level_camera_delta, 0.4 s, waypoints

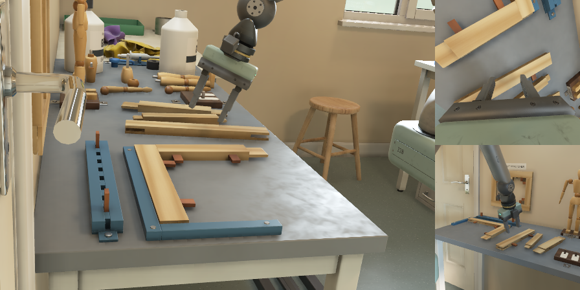R 7 278 1049, -34 94 -6, -93 -33 19, 55. Camera 1121, 3 32 95, 100 -9 0

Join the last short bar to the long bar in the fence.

R501498580534416505500
